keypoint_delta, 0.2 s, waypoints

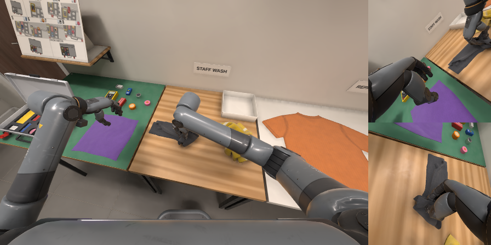R 4 585 357, 33 89 -32, -63 46 63, 0, tips 19 43 121, 25 59 125, 6 60 125, -13 53 121. L -306 460 376, 4 99 9, -47 10 -87, 44, tips 16 -17 123, 26 -77 125, 6 -77 124, -15 -77 121. Base. Head 0 53. Camera 1435, 0 80 61, 100 0 0

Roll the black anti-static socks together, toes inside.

R476516522523481485524486482t503524488i498480492m500490495r500499500 L500500500497501496502500504t500500500i500500500m500500500r500500500 B500500500
